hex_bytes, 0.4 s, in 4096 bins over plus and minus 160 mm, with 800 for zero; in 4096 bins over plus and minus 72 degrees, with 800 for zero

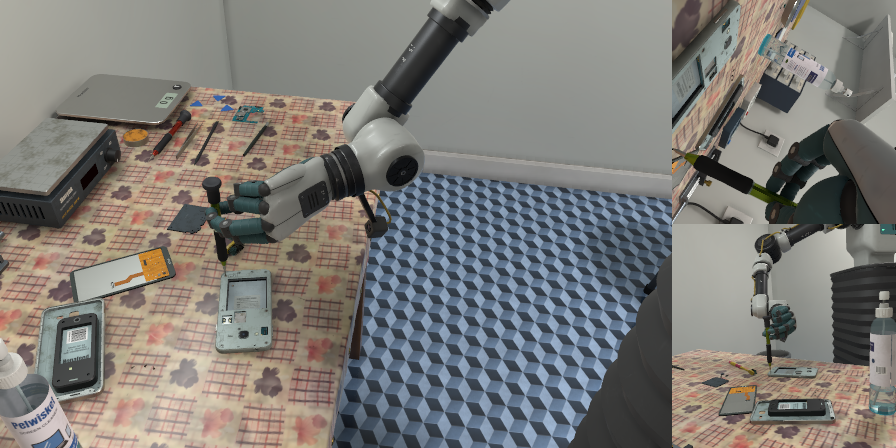R -136 458 558, -95 19 24, -25 -1 -97, 4, tips 15 37 124, 24 56 125, 6 57 125, -10 37 58, -21 40 53. Camera 577, 1 65 76, 100 -1 0

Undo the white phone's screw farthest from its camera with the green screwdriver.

8087E58035F180A791FFF800800800800800800800800800800800800800800800
